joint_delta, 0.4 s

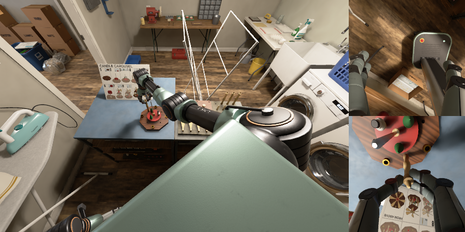R joints 53 0 36 0 -80 -81, 698 -234 961, 15 0 -99, 16 99 3, 8, tips 0 -13 145, 12 12 147, -12 12 146. L joints -36 5 138 2 -102 92, 225 256 924, 0 4 -100, -3 -100 -4, 126, tips 0 75 145, 12 -74 147, -12 -74 147. Torso joints 846. Base. Camera 110 -44 1597, 45 -35 -82, -61 -79 0

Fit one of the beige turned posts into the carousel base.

R504500482500514500492t500508497i500494497m500493497 B500500500
